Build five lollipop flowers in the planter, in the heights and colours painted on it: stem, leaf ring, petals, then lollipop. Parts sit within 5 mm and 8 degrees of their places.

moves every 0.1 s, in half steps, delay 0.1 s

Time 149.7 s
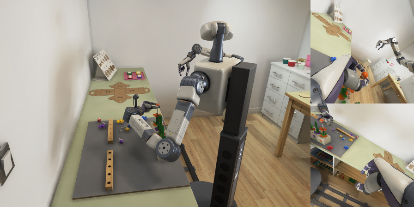C524 R555632689503598480401500484017t515524625i515570625m506543574r490540566l479539560e653606688 L501649575593515534535498406013t516475624i515439626m507455563r490457556l478459551e515660473

L500492500
L498492499
L498494499
L500496500
hold
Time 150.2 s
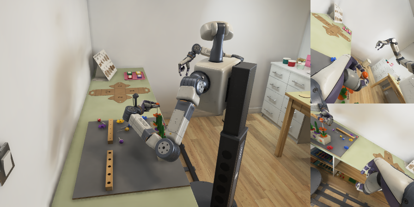C524 R554632689503598480401500484017t515524625i515570625m506543574r490540566l479539560e653606688 L500647575593515534535498406013t516475624i515439626m507455563r490457556l478459551e514660473

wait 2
L500496500
L500490500500502500500
L500486500500506500500
L499488502498512499500
L498492503498522499500
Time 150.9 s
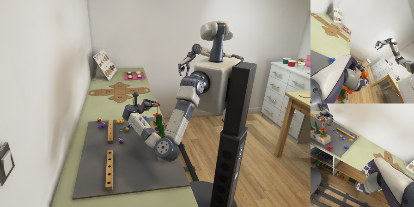C524 R555632689503598480401500484017t515524625i515570625m506543574r490540566l479539560e653606688 L501645575593515533533498406013t516475624i515439626m507455563r490457556l478459551e513659474

L499496504500528500500
L499498504500528500500
L501498506498524499500
L502498504498516499500
L502498501500508500500
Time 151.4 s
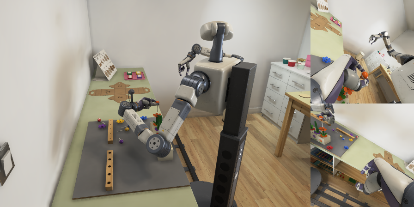C524 R554633689503598480401500484017t515524625i515570625m506543574r490540566l479539560e653606688 L501644575598515514514498401013t516475624i515439626m507455563r490457556l478459551e503659481

L500500500500506500500
hold
L500500503499506502500
L500500503499510502500
L500502503500518500500
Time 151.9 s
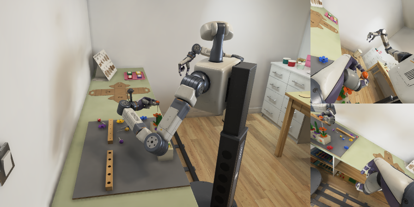C524 R554632689503598480401500484017t515524625i515570625m506543574r490540566l479539560e653606688 L501644575599515506506497400013t516475624i515439626m507455563r490457556l478459551e500659484

L501504506500524500500
L501504506500526500500
L499504504498524499500
L500506503498516499500
L502510501499508502500
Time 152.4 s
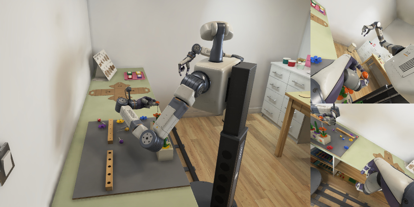C524 R554633689503598480401500484017t515524625i515570625m506543574r490540566l479539560e653606688 L501645576598515486487496401013t516475624i515439626m507455563r490457556l478459551e494660493

L501510498
L500508500
Lt499492499i502510497
hold
hold
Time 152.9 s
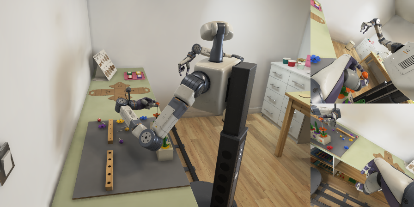C524 R554632689503598480401500484017t515524625i515570625m506543574r490540566l479539560e653606688 L501647576597515483483496402013t516475624i515439626m507455563r490457556l478459551e494660495

L500502500499500502500
L499506502495500504500
L499510502493500507500
L499512502t502490498i501508497
L500512500
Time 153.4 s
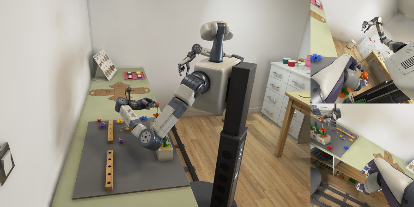C524 R554632689503598480401500484017t515524625i515570625m506543574r490540566l479539560e653606688 L501648576597517482483492402013t514476625i516440626m507455563r490457556l478459551e493659494

L500512500
L500512500
L500498500
L500494500
hold
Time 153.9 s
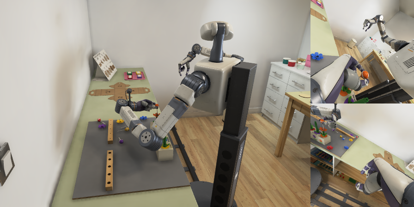C524 R555632689503598480401500484017t515524625i515570625m506543574r490540566l479539560e653606688 L501650576597518482483492402010t516473624i516441625m507455563r490457556l478459551e494660494

Li500503499
Lt499498500i500502500
Li500502500
Li500502500
Lt500498499i500503500
